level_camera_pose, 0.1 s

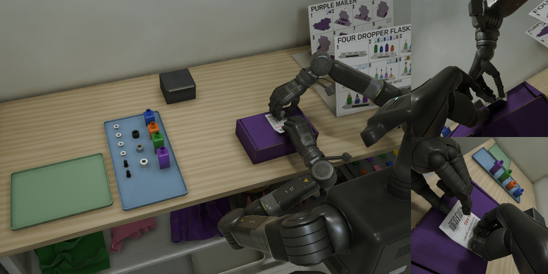R 289 948 986, -2 100 4, -94 -1 -35, 13, tips 15 33 124, 21 61 125, 4 61 125, -12 62 122, -28 64 109. L 303 930 915, -30 53 79, 18 85 -50, 16, tips 15 -25 125, 15 -67 125, 6 -43 74, -10 -40 66, -21 -40 60. Base. Camera 1838, 1 73 68, 100 -2 0
R572737496498600504406499465013t500500500i500500500m500500500r500500500l500500500 L576732479470553579518585450016t500500500i500500500m500500500r500500500l500500500 B500500500

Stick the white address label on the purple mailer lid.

R572741497498600503406500465018t501499500i500507502 L577732476470553579518585450013t500498500
